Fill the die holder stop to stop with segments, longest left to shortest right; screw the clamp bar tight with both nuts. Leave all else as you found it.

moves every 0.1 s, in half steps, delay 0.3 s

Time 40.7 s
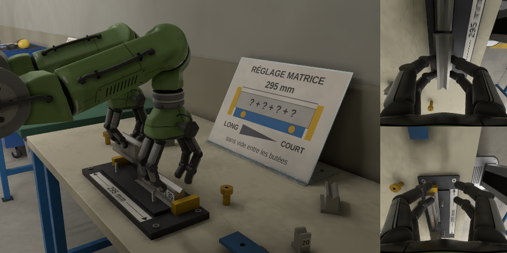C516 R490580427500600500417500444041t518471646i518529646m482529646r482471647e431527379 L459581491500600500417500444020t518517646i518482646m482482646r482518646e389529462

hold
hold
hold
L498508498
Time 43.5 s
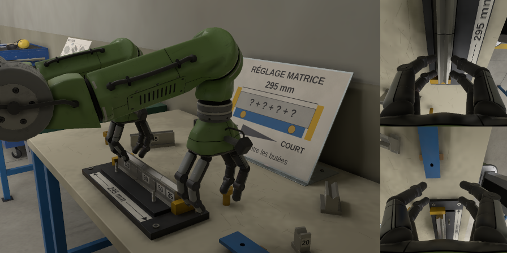C516 R512580407499600501417500444063t518460646i518540646m482540646r482460647e440527378 L460588491500600500417500445027t518522647i518478646m482478646r482522646e388533461

R569508437 L442492596500542502500
R556516447 L439496600500544502500
R536522464 L444496591500538500500
R520520478 L452496575502532500500
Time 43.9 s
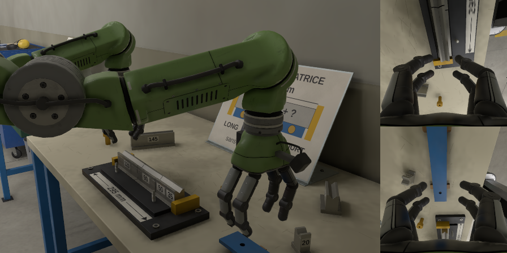C516 R529581391499600501417500444063t518460646i518540646m482540646r482460647e452525377 L453580503500600500408500462041t519529647i518472646m482472646r482528646e387530464

R509510489 L464498555502524500500
L476498536502516500500
L488498517
L495498506
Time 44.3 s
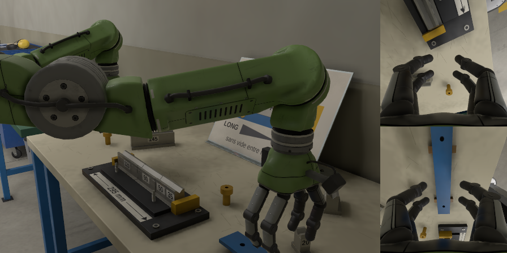C516 R537586384499600500417500444063t518460646i518540646m482540646r482460647e460525374 L442580522500600500401500488042t519529647i518471646m482471646r482529646e385531470

hold
R498500500 L498498500500500500500
hold
hold
hold
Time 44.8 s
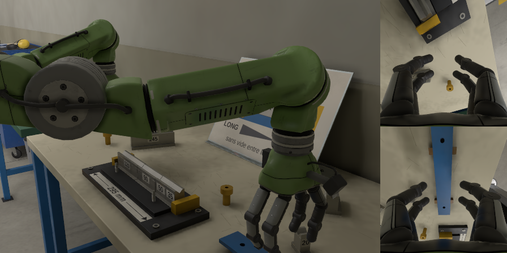C516 R537586383500600500417500444063t518460646i518540646m482540646r482460647e460526374 L440580525500600500400500492042t519529647i518471646m482471646r482529646e385531472

R496498502
L496500500
hold
hold
hold
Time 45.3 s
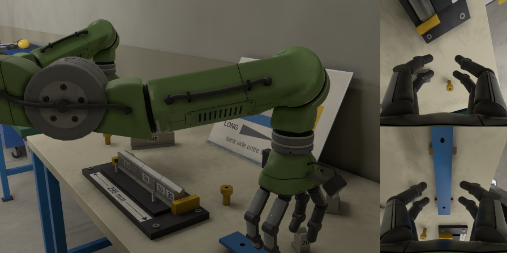C516 R537586384500600500417500444063t518460646i518540646m482540646r482460647e460526374 L440580525500600500400500493042t519529647i518471646m482471646r482529646e385531472

R498516500t500502500i500498500m500498500r500502500
R498534500t500506499i500491499m500491499r500509499e502504500
R498544498t500502500i500498500m500498500r500502500
R500546498t500506499i500491499m500491499r500509499
R498542498t500498501i500503501m500502501r500497501
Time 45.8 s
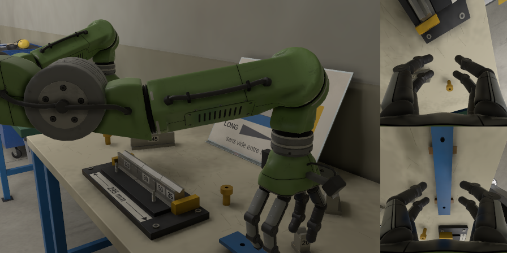C516 R537587384500600500417500444063t518460646i518540646m482540646r482460647e460526375 L440580525500600500400500493042t519529647i518471646m482471646r482529646e385531472

R498534500t500502501i500498501m500498501r500502501
R498528500t500504501i500496501m500496501r500504501
R496524500t500505500i500495500m500495500r500505500
R498512500t500506500i500495500m500495500r500506500
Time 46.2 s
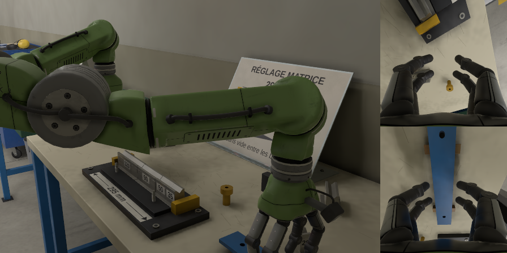C516 R537596383500600500417500444052t518465646i518533646m482533646r482467646e460529374 L440580525500600500400500492042t519529647i518471646m482471646r482529646e385531472

R498504500t500501500i500499500m500499500r500502500
Rt500509498i500487497m500487497r500514496
Rt500517495i500474492m500474492r500526492
Rt500521493i500470489m500470489r500531489
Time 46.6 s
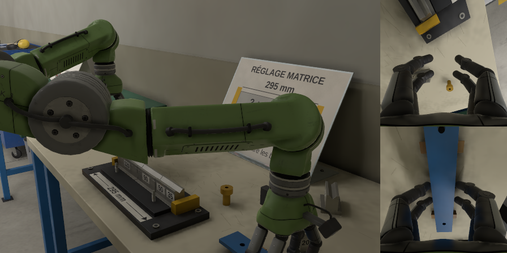C516 R537602384500600500417500444045t518469647i518530647m482530647r482469647e461531375 L440580525500600500400500492042t519529647i518471646m482471646r482529646e385531472

Rt500519494i500473490m500473490r500528490
R498484500t500516495i500476492m500476492r500525492
R498462500t500515495i500478493m500478493r500524492
R500434500m500479493r500523492
R496412502t500514496i500479494r500523493
R482416516
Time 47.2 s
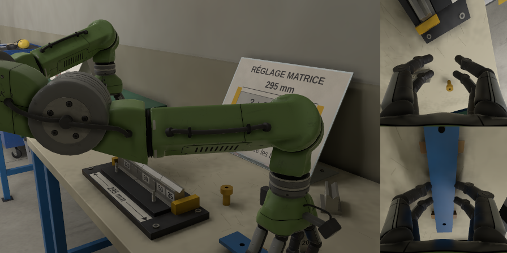C516 R536602384500600500417500444041t518471646i518528646m482528646r482471647e460531374 L440580525500600500400500493042t519529647i518471646m482471646r482529646e385531472

R462438540502500496500
R443464560505500494500
R434480570505500494500
R432490573505500494500
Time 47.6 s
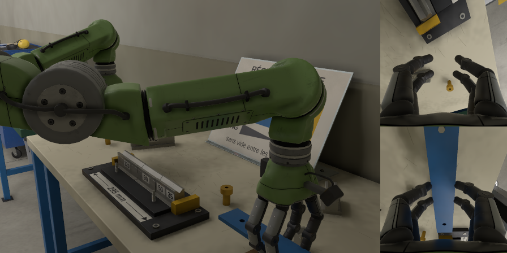C516 R536588385500600500417500444041t518471646i518528646m482528646r482471647e458526375 L440580525500600500400500493042t519529647i518471646m482471646r482529646e385531472

R430494575505500494500
R430494575505500494500
R430494573505500494500
R430494573507500495500
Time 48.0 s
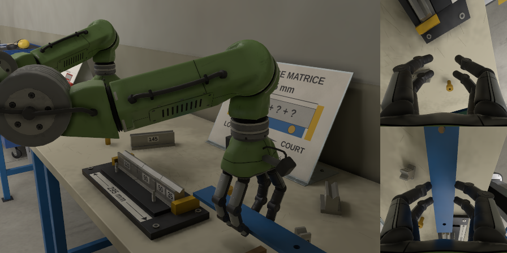C516 R523584399505600503417506444041t518471646i518528646m482528646r482471647e445529377 L440580525500600500400500492042t519529647i518471646m482471646r482529646e385531472

R430494573507500495500
R430494573505500494500
R432494571505498494500
R430494571507498495500
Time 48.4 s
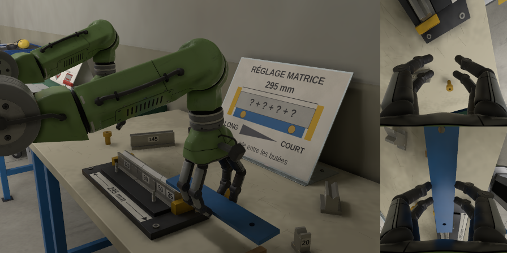C516 R509584415510599506418512444041t518471646i518528646m482528646r482471647e434532377 L440580525500600500400500492042t519529647i518471646m482471646r482529646e385531472

R430494573507500495500e478502496
R430494573507500495500
R432494573507500493500
R430496571505500494500
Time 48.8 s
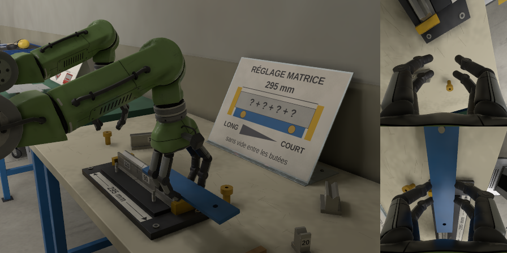C516 R494584430514599509419517444041t518471646i518528646m482528646r482471647e427535376 L440580525500600500400500492042t519529647i518471646m482471646r482529646e385531472

R432494571505500494500
R432496571507500493500
R432500569509500489500
R439504560512498485500
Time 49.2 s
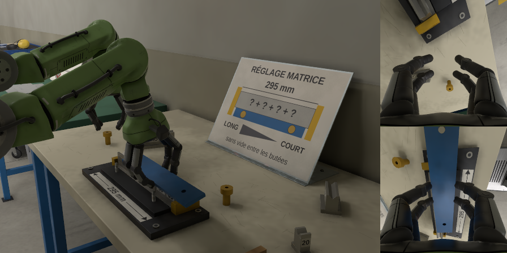C516 R480584446519597512419523445041t518471646i518528646m482528646r482471647e424536376 L440580525500600500400500492042t519529647i518471646m482471646r482529646e385531472

R453512543516498480500
R467514527516500480500
R478512514514500483500
R491504507509500489500r500521493
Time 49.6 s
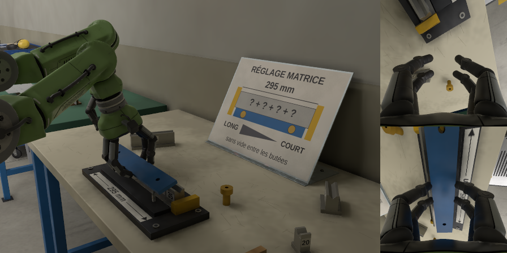C516 R467585461527595517422532447041t518471646i518529646m482528646r482471647e423539379 L440580525500600500400500492042t519529647i518471646m482471646r482529646e385531472

hold
Ri500478493m500479494
R498494498502498500500
Rt500513497r500520494
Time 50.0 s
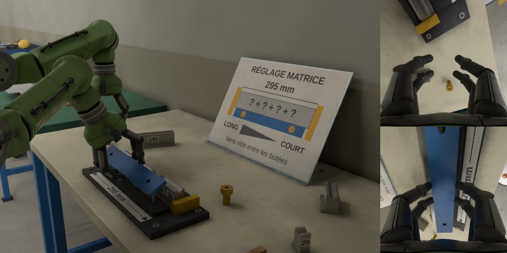C516 R462589466538589526427546450041t518471646i518529647m482529646r482471647e420542375 L440580525500600500400500493042t519529647i518471646m482471646r482529646e385531472

Ri500479493
R498498496502500496500
R501508494503502492500
R501514494505502492500t500512496i500480493m500480494r500519494
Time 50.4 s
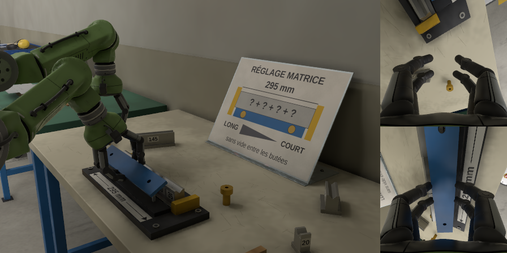C516 R462589466538588527427547450041t518471646i518529647m482529646r482472646e420542375 L440580525500600500400500493042t519529647i518471646m482471646r482529646e385531472

R500514496505500494500
R500510496t500511497i500481494m500481495r500518495
R500506496i500480494m500481494
R500502498i500478493m500479493r500519494
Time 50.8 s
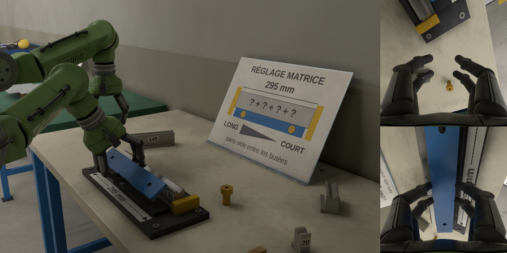C516 R463591466542586528428550452041t518472646i518529647m482529647r482472646e420543373 L440580525500600500400500492042t519529647i518471646m482471646r482529646e385531472

R502498500t500512496
R502496500
R504494502
Rt500512497m500477493r500519495
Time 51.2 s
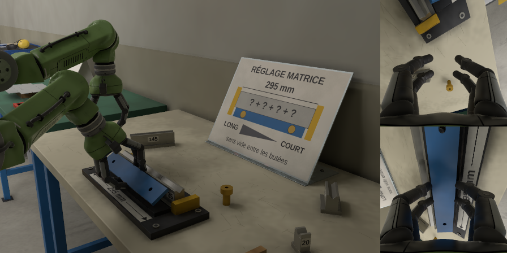C516 R463594466543586529429552452041t518472646i518529646m482529647r482472646e420544372 L440580525500600500400500493042t519529647i518471646m482471646r482529646e385531472

Ri500477492m500476492r500520494
Rt500513497i500475492m500475492
Ri500476492m500476492
Rt500512497i500478493m500478493r500518495
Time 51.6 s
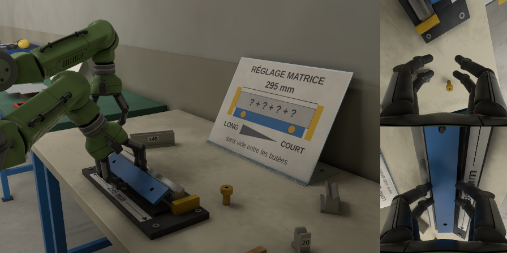C516 R464594466543586529429552452041t518472646i518530646m482530646r482473646e420544373 L440580525500600500400500492042t519529647i518471646m482471646r482529646e385531472

R498494498
hold
hold
hold
R498494498
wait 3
R498498498t500508498i500484496m500484496r500513497 L495498512500486500500t500496500i500503500m500503500r500497500
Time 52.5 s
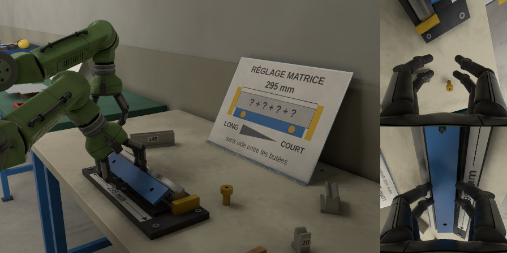C516 R464594466543586529429552452041t518472646i518530646m482530646r482472646e420544373 L440580525500600500400500493042t519529647i518471646m482471646r482529646e385531472

R498496498t500502499i500495499m500495499r500504499 L489498529500472500500t500495500i500505500m500505500r500495500
R500476500t500499500i500501500m500501500r500499500 L483500546500454500500t500495500
R504452500498500500500t500504500i500494499m500493499r500505500 L482500558500442500500t500497499i500504499m500504499r500496499
R512436497494494501500t500513497i500478494m500478494r500518495 L479500566502434500500t500492498i500511497m500511497r500489497
R527444491488486503500t500511497i500482495m500482495r500515496 L479500570502432500500t500498500i500502500m500502500r500498500
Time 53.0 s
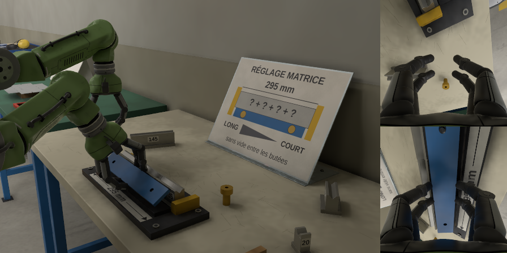C516 R464594466543586529429552452043t518472646i518531647m482531647r482472646e420544373 L438580530500600500402500479035t519525647i518475646m482474646r482526646e386530474

R554462485477472506500t500511497i500484496m500485496r500515496 L479500570502430500500t500495499i500506499m500506499r500494499
R580484480469460509500t500496502i500505503m500505503r500494503 L479502570502432500500t500503501i500495502m500495502r500505502
R599496476465448512500t500493504i500510505m500510505r500489505 L479510568502444498500t500503501i500496501m500496501r500504501
R609496475462440514500t500492503r500488504 L481520562502458498500
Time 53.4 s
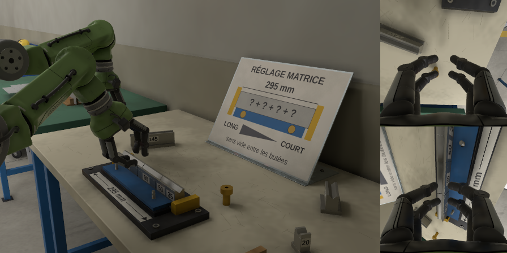C516 R468581466540588527433548444015t518483644i518514642m482514642r482487642e421541375 L434580544500600499424499435023t519520646i518481645m482481645r482519645e388526482

R613496474464436516500 L485524547502476500500
R613496474468434517500 L489524531502490500500
R605496473474438517500 L493514513
R595498474480446518500 L498502502
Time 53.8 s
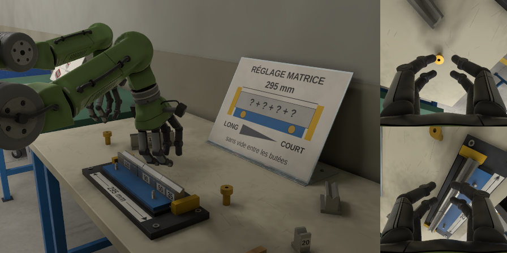C516 R489581461522596515458523412028t518477647i518522647m482522647r482478647e430535387 L430584559500600499453499412029t519523647i518477646m482477646r482523646e389523492

R581506476486458515500
R566518481491472509500
R548524487496484504500
R531522491
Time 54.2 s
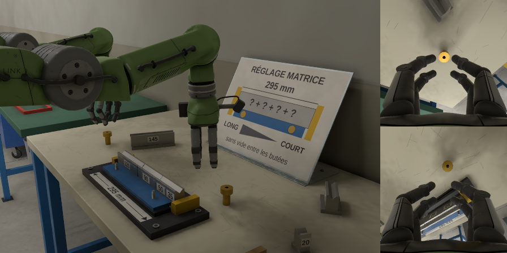C516 R511581456504600503497503400030t518477647i518522647m482522647r482477647e450523400 L429587562500600500455500411029t519523647i518477646m482477646r482523646e390523495

R515514493500498498500
hold
hold
hold
